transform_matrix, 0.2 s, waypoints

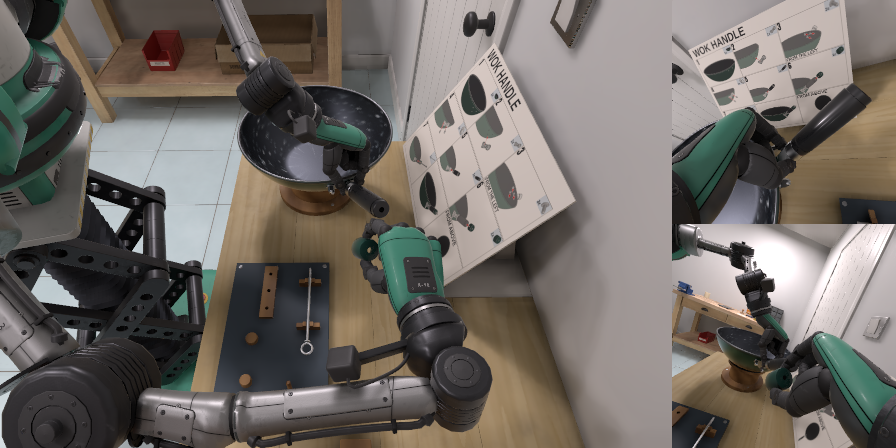R 468 -323 208, -11 69 -72, 29 71 64, 13, tips 15 28 124, 15 66 125, 7 45 63, -11 43 56, -22 42 51. L 499 -155 154, 3 -21 -98, -99 -11 -1, 0, tips 16 -36 123, 17 -55 125, 7 -45 63, -11 -43 56, -22 -42 51. Base. Camera 341 -604 646, 17 60 -78, 96 -29 -1
right matrix: -0.952 0.286 -0.106 0.468 0.137 0.710 0.691 -0.323 0.273 0.643 -0.715 0.208; gripper: 0.013; thumb: 0.015 0.028 0.124; index: 0.015 0.066 0.125; middle: 0.007 0.045 0.063; ring: -0.011 0.043 0.056; little: -0.022 0.042 0.051
left matrix: 0.105 -0.994 0.030 0.499 -0.972 -0.109 -0.209 -0.155 0.211 -0.007 -0.977 0.154; gripper: 0.000; thumb: 0.016 -0.036 0.123; index: 0.017 -0.055 0.125; middle: 0.007 -0.045 0.063; ring: -0.011 -0.043 0.056; little: -0.022 -0.042 0.051
base: 0.000 0.000 0.000

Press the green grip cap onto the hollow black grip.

right matrix: -0.932 0.350 -0.095 0.493 0.141 0.591 0.794 -0.319 0.334 0.727 -0.600 0.227; gripper: 0.000; thumb: 0.016 0.046 0.118; index: 0.018 0.048 0.119; ring: -0.010 0.042 0.056
left matrix: 0.103 -0.994 0.022 0.499 -0.972 -0.105 -0.211 -0.154 0.213 0.001 -0.977 0.155; thumb: 0.020 -0.071 0.105; index: 0.022 -0.024 0.108; middle: 0.006 -0.045 0.063; ring: -0.010 -0.043 0.056; little: -0.021 -0.041 0.051
